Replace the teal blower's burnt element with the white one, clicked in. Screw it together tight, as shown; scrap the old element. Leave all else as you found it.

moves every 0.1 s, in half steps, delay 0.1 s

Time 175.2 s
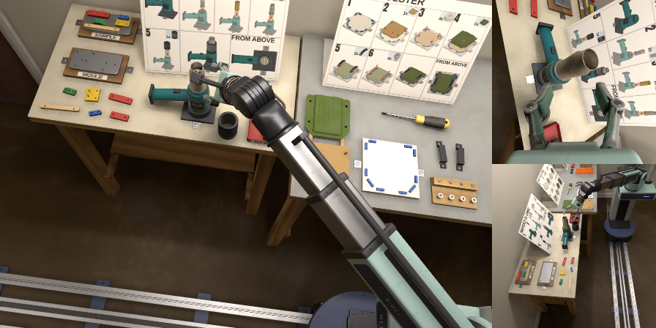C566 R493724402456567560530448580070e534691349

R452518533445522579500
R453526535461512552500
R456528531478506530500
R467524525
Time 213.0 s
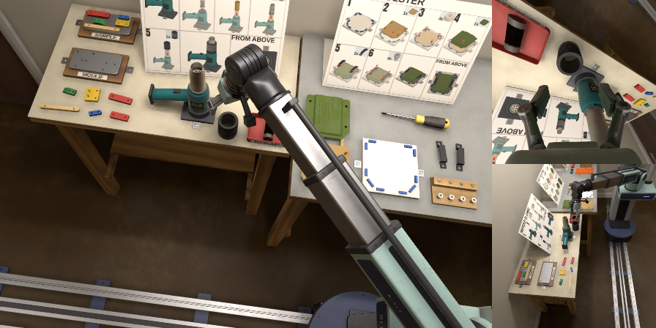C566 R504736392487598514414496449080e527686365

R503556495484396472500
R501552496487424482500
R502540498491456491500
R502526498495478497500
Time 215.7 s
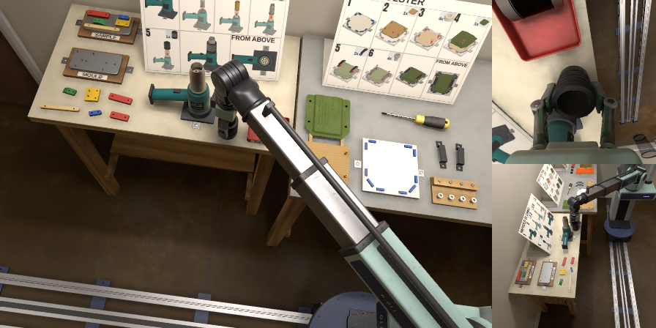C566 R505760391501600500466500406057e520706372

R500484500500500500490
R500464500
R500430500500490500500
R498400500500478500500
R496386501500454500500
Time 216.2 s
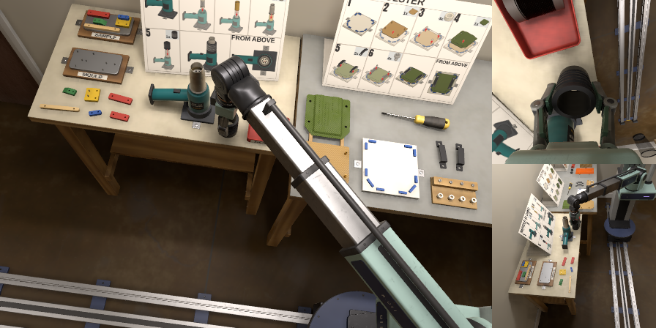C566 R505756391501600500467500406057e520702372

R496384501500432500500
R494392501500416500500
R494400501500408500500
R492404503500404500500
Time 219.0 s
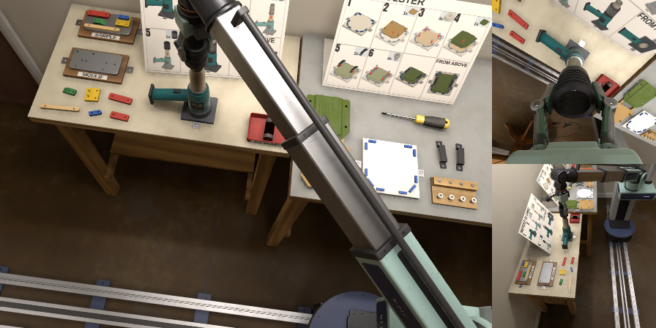C566 R483701409499600501588501548057e499653390

R502536500
R500534500
R500532500
R500540500
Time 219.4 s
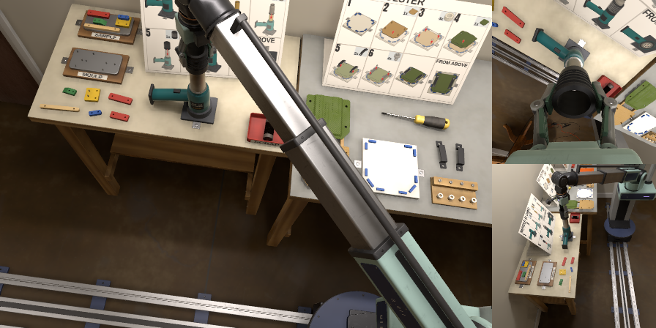C566 R483707408499600501588500548057e499658390

R500550500
R500560500
R500566500
R500568500
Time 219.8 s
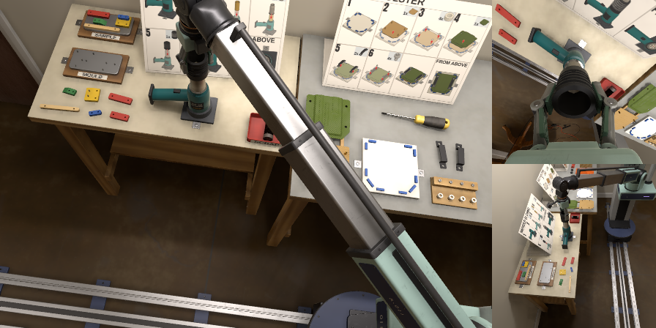C566 R483714408500600501588500548057e499664390

R500568500
R500560500
R500550500
R500538500
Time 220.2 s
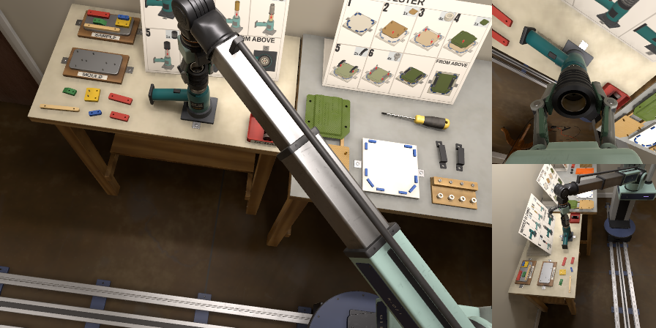C566 R483725408499600501588500548057e499674389

R500528500
R500516500
hold
hold
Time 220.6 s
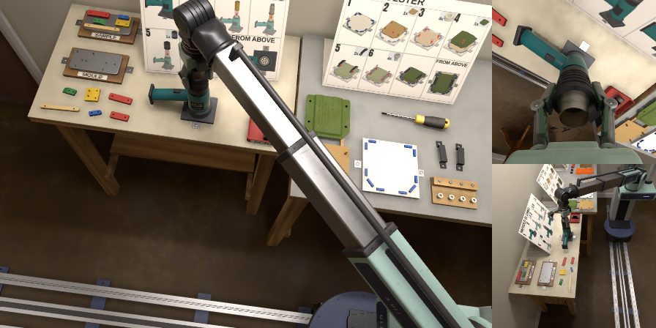C566 R483730408499600501588500548057e499679389

R500502500500550500500
R500502500500600500500
R500502500500642500500
R500502500500658500500
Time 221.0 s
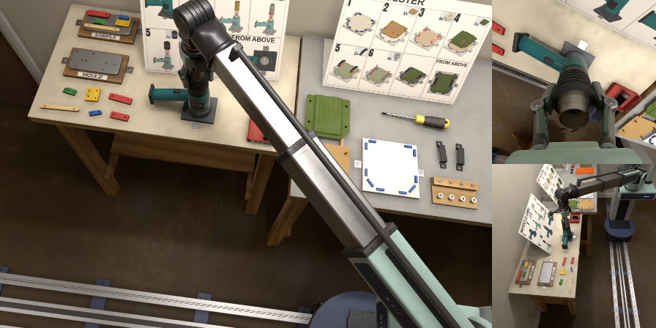C566 R483730408500600501596500530057e499679389

R502502500500662500500
R502502500500664500500
R502502500500664500500
R502502500500664500500
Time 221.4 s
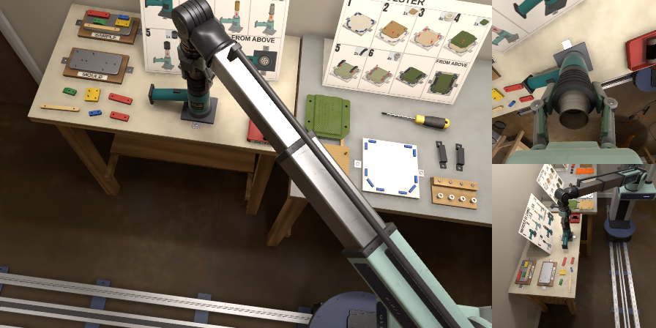C566 R483730408501600501584500446057e499679389

R502502500500666500500
R504502499500666500500
R504502497500666500500
R504502497500664500500
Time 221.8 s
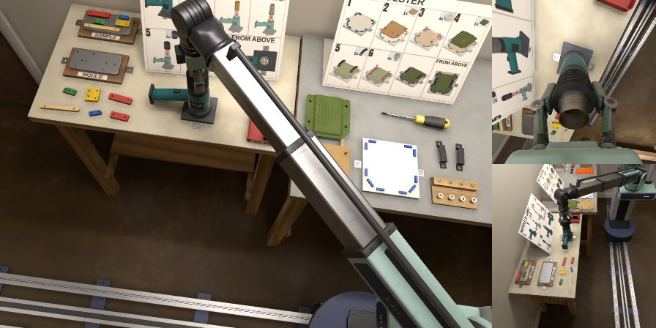C566 R483730409501600500510500401057e498679390

R504502497500664500500
R504502497500664500500
R504502497500664500500
R503502495500666498500
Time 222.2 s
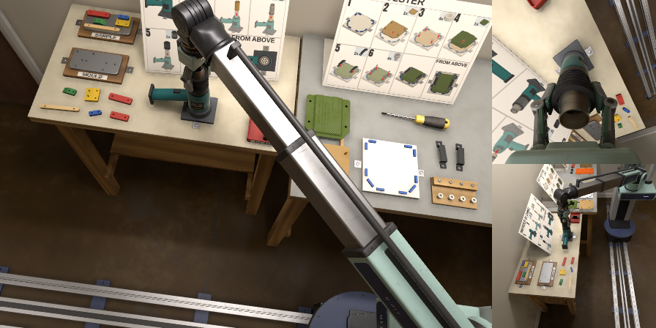C566 R483730409501600499428500430057e498679391

R503502495500666498500
R501500496500666500500
R501500496500664500500
R501500496500664500500
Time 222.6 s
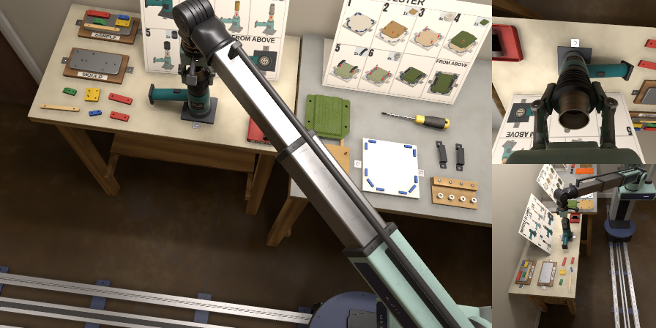C566 R483730409500600499403500524057e499679391

R501500496500664500500
R501500496500664500500
R499500496500664500500
R499500496500664500500
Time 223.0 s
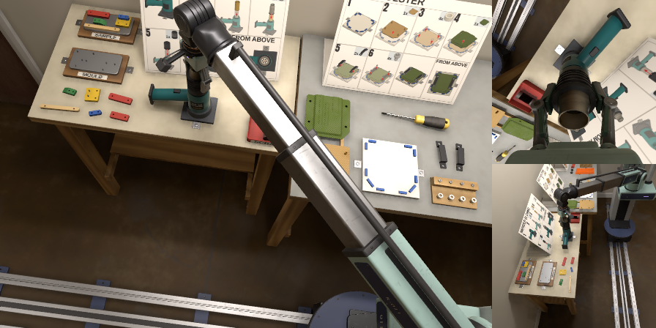C566 R483730409499600500448500586057e499679390

R500500498500664500500
R500500498500656500500
R500500498500616500500
hold
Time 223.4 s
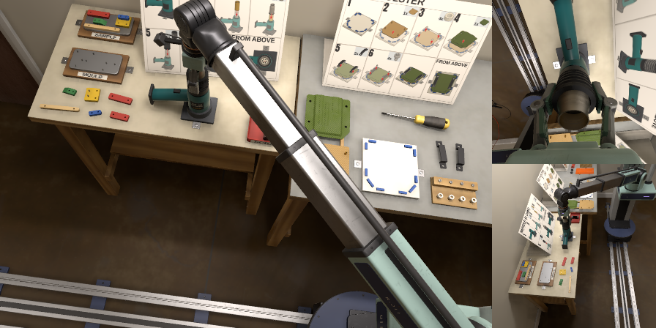C566 R483730409499600500534500594057e500679390

R500500498500528500500
hold
hold
hold
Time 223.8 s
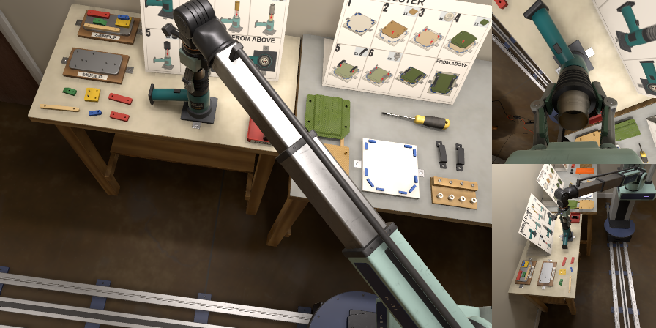C566 R483730408499600500560500580057e500679390

hold
R500500500500498500513
R500500500500490500500
R500500500500448500500
R500500500500400500500
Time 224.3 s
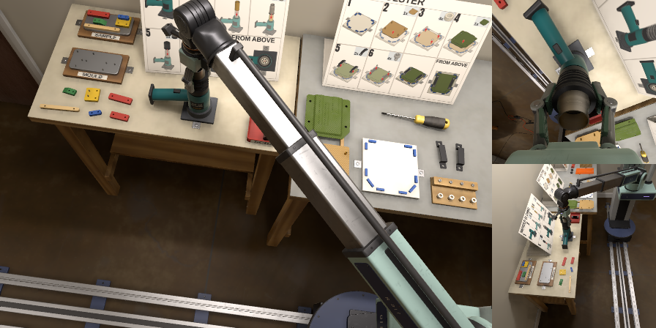C566 R483730408499600500559500581060e499679390

R500500500500362500500
R500500500500344500500
R500500500500338500500
R500500500498336500500
